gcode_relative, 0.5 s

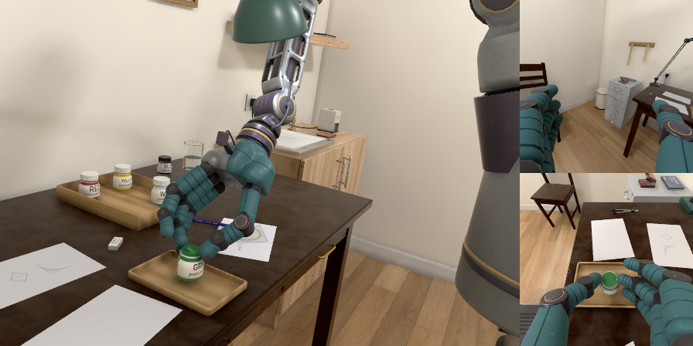R 345 -619 86, 71 0 -70, 0 -100 1, 33, tips 0 -25 233, 37 49 234, 0 36 232, -37 49 234. L 671 31 213, 64 -76 -7, -75 -65 11, 202, tips 0 120 232, 37 -117 234, 0 -117 234, -37 -117 234. Camera 984 -169 460, -85 -45 -27, -49 86 12

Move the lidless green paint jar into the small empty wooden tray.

T1 G91 G1 X-0.3 Y-0.6 Z-11.0 A0.0 B0.0 C0.0 S17.7
